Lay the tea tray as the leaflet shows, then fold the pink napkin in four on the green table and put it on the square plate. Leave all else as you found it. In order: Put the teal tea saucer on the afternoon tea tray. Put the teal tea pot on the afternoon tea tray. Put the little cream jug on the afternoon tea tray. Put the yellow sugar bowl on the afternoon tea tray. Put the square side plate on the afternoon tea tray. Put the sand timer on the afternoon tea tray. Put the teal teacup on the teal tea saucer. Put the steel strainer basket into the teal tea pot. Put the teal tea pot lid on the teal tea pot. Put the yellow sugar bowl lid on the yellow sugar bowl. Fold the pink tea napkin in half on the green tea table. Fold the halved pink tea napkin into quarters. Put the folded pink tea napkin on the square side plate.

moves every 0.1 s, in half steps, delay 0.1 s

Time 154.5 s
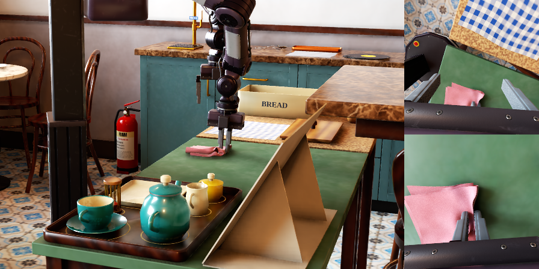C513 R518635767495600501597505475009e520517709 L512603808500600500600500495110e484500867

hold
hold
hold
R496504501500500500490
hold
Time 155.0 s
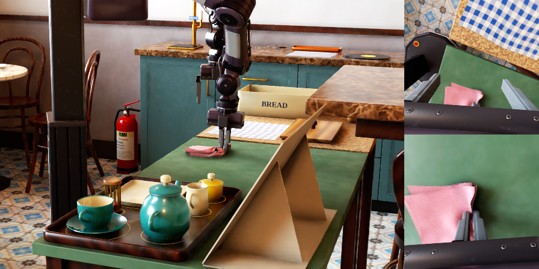C513 R517634767495600501597505475005e520517709 L512603808500600500600500495110e484500867

R496504499
hold
hold
hold
R492490499
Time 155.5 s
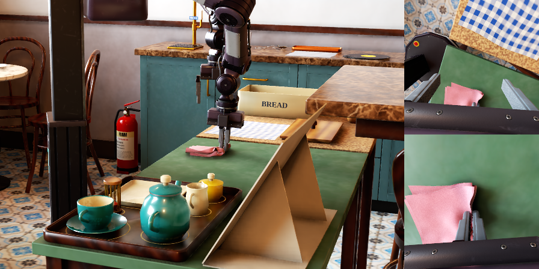C513 R517634767495600501597505475004e520517709 L512603808500600500600500495110e484500867

R484470500500502498500
R481448496499506496500
R475426493499512496500
R467412480497522496500e507464465
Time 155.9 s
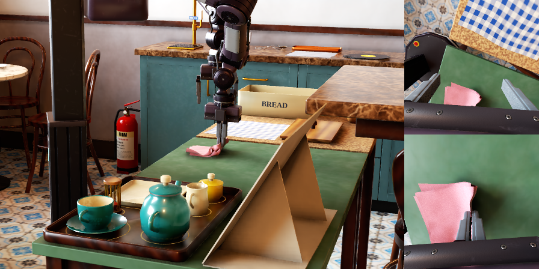C513 R515628767497600501596504473002e520514706 L512603808500600500600500495110e484500867

R465410464497530496500e504460455
R464420444497542496500e496464438
R464434430497552496500
R467454418498556498500
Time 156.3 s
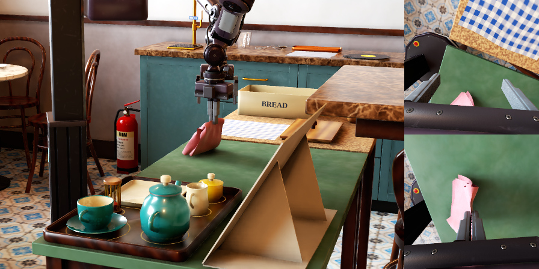C513 R508609760500600501587500452002e521506695 L512603808500600500600500495110e484500867

R470468413498558500500
R470480409498560500500
R471488407500558500500
R469494403500558500500
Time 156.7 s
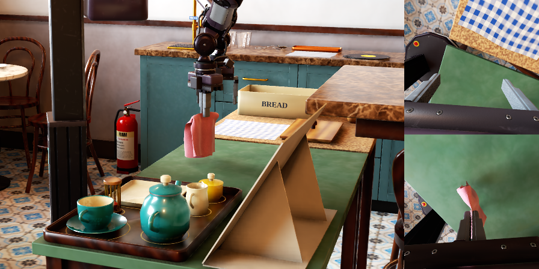C513 R501601741501600499558499419002e512502675 L512603808500600500600500495110e484500867

R469496401500558502500
R466500400500556502500
R464502400500554500500
R464504400500550500500
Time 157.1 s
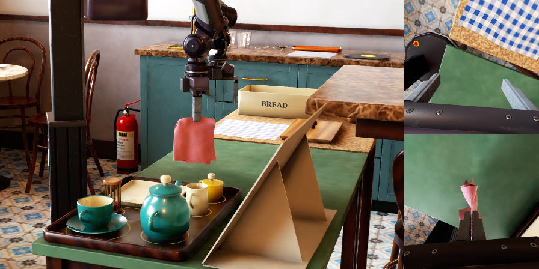C513 R494600719500600499517499401002e491496653 L512603808500600500600500495110e484500867

R463504402502546500500
R459502405502542500500e372446465
R459500409500536500500e385452483
R466498430500526498500e415462495
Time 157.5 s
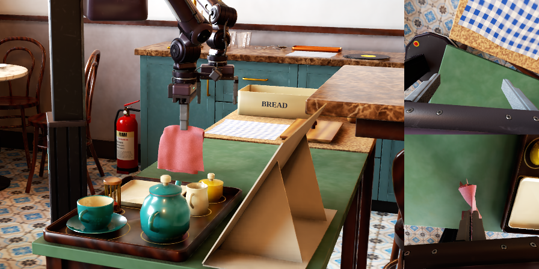C513 R486601696499600500481500402002e463484641 L512603808500600500600500495110e484500867

R473498449500518500500e444472502
R484500474e472488502 Le503496496
hold
R500498500
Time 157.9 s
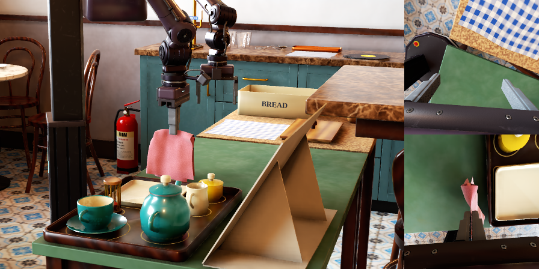C513 R481601685500600501467501406002e448478641 L512603808500600500600500495110e484500867

hold
hold
hold
hold
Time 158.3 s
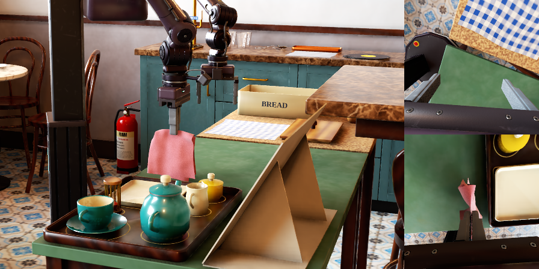C513 R481601684500600501467500406002e448478641 L512603808500600500600500495110e484500867

hold
hold
hold
hold
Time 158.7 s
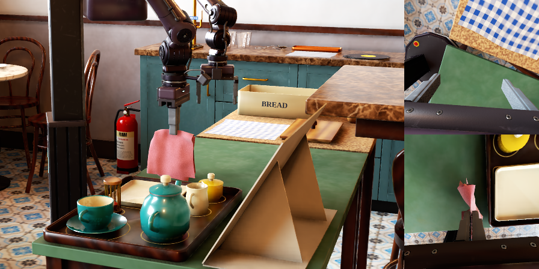C513 R481601684500600501467500406002e448478641 L512603808500600500600500495110e484500867

hold
hold
hold
hold
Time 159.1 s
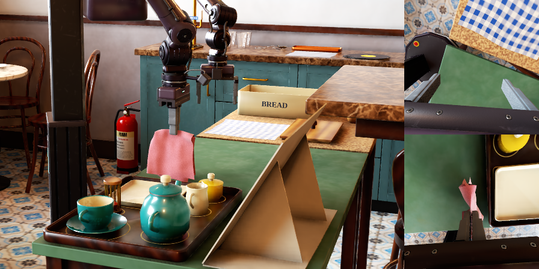C513 R481601684500600501467500406002e448478641 L512603808500600500600500495110e484500867

hold
hold
hold
hold
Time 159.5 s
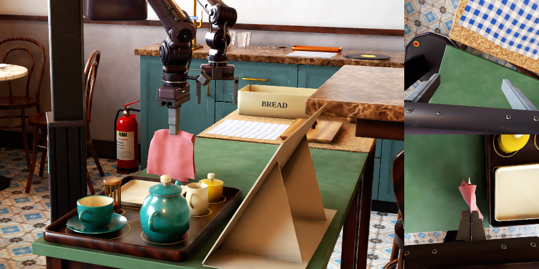C513 R481601684500600501467500406002e448478641 L512603808500600500600500495110e484500867

hold
hold
hold
hold
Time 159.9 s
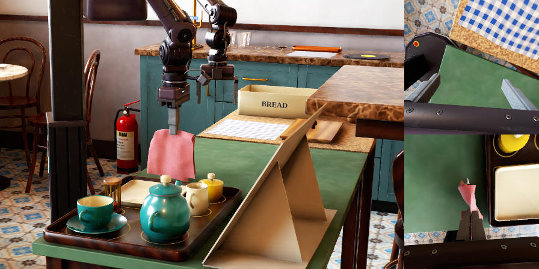C513 R481601684500600501467500406002e448478641 L512603808500600500600500495110e484500867

hold
hold
R493514491
R489530477500502498500
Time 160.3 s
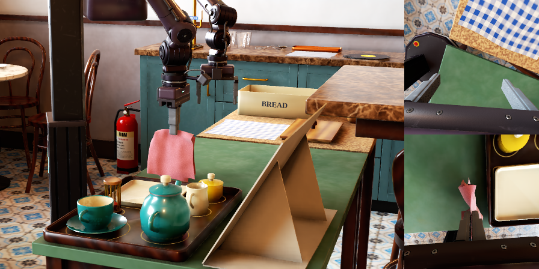C513 R481601684500600501467500406002e448478641 L512603808500600500600500495110e484500867

R485536464
R481532450502500498500
R476522443504500497500
R476514439506500497500
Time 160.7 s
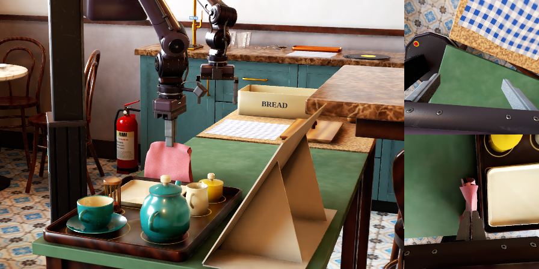C513 R478608676500600501466501406002e449477641 L512603808500600500600500495110e484500867

R474512439
R476514439504500499500e482494502
R476518439
R478522440502500498500e512498498
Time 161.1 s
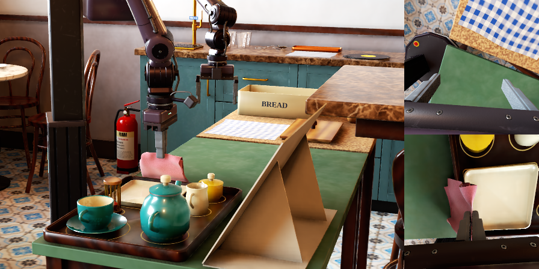C513 R473612662501600505467505406002e444474642 L512603808500600500600500495110e484500867

R478528442e540502497
R478534444e556510496
R479538450e562520498
R480540454e558528498
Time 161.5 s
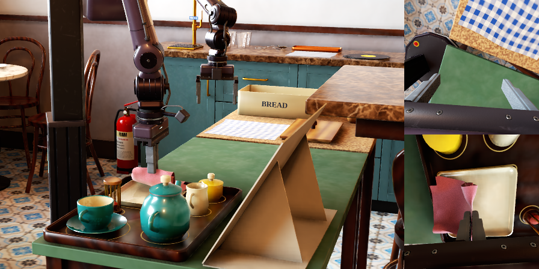C513 R468618649502600506467506406002e451475641 L512603808500600500600500495110e484500867

R483536462e553532501
R488530469e547528504
R489522479
R492516487500500500518
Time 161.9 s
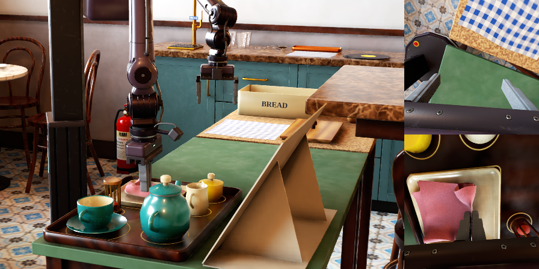C513 R465627640502600506467506406002e463482642 L512603808500600500600500495110e484500867

R495506495
R496498499
hold
hold
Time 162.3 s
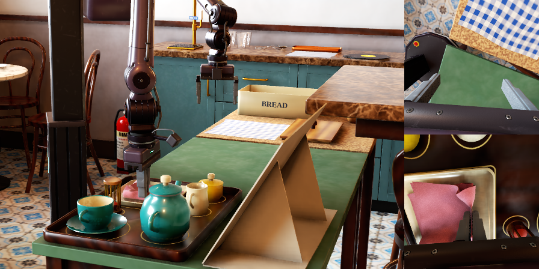C513 R464629638502600506467506406009e465484642 L512603808500600500600500495110e484500867

hold
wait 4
R496498503
hold
hold
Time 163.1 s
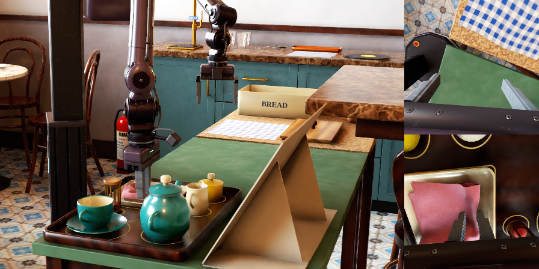C513 R464629638502600506467506406020e465484642 L512603808500600500600500495110e484500867

R498498502
hold
R498496502
R498478502e494480501
R496458503498500500480e484460500
R485450510496502501500e476450501
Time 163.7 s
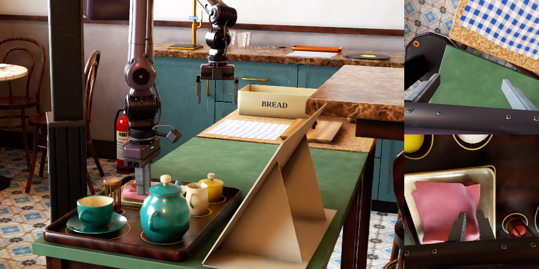C513 R464625638502600505467506406020e464482642 L512603808500600500600500495110e484499867

R479456523496500501500
R470480532496500501500
R464510535496500503500
R471534526496500501500
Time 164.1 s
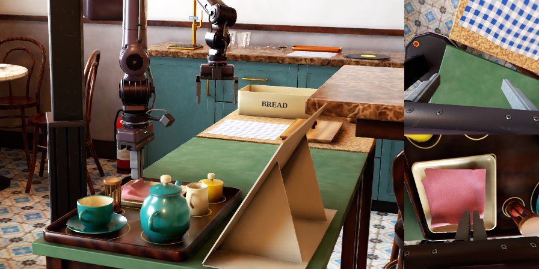C513 R459619643501600502466502406000e459473642 L512603808500600500600500495110e484500867

R480548515
R485544508498500500500
R487534506
R488524504
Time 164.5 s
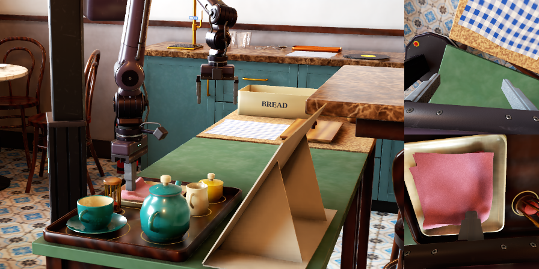C513 R455629646500600500466501406000e466483642 L512603808500600500600500495110e484500867

R490516503
R494508503
hold
hold
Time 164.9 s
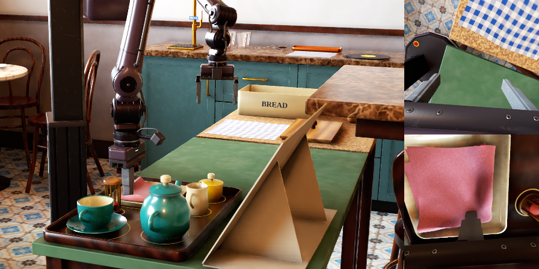C513 R454631647501600500466500406000e468488642 L512603808500600500600500495110e484500867

hold
hold
R498486502
R499464504500500500540
R501442510500500500540
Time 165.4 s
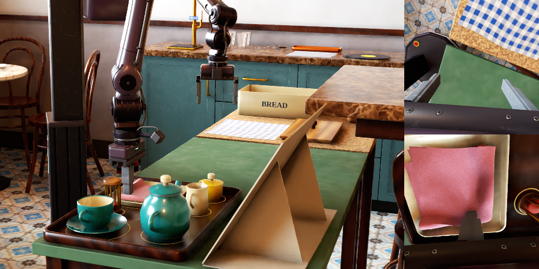C513 R454629647500600500466500406000e467487642 L512603808500600500600500495110e484500867

R505424520500500500540e464420501
R510418533500500500540
R512420545500500500540
R518426558500500500540
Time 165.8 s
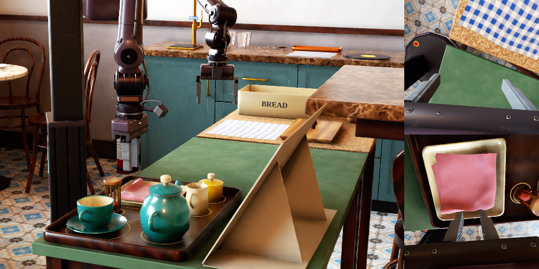C513 R456613652500600500466500406036e460470643 L512603808500600500600500495110e484500867

R521436568500500500540
R522448576500500500540
R525458581500500500538
R525466583
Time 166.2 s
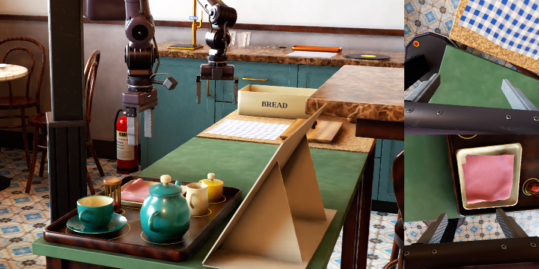C513 R461600668500600500466500406094e453458646 L512603808500600500600500495110e484500867

R525474579
R518482562
R512490543
R505494524
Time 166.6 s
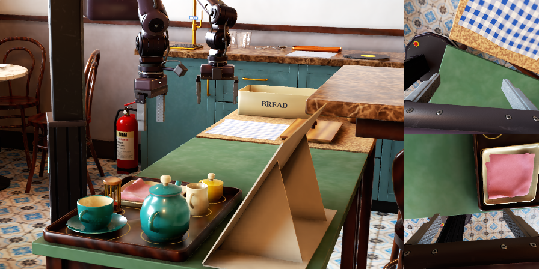C513 R466595683500600500466500406110e454459645 L512603808500600500600500495110e484500867

hold
hold
hold
hold
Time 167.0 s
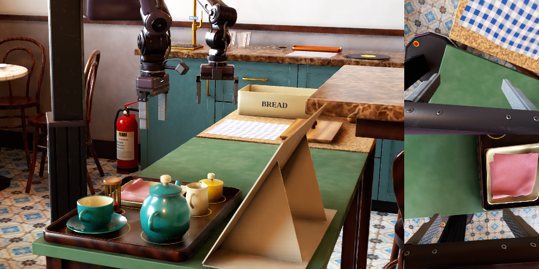C513 R467594684500600500466500406110e454460645 L512603808500600500600500495110e484500867

hold
hold
hold
hold
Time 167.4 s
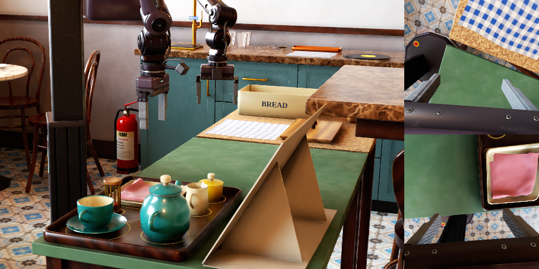C513 R467594684500600500466500406110e454460645 L512603808500600500600500495110e484500867

hold
hold
hold
hold
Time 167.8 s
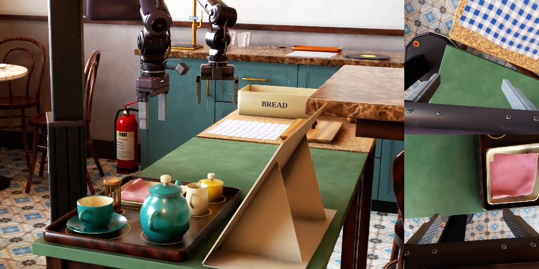C513 R467594684500600500466500406110e454460645 L512603808500600500600500495110e484500867

done
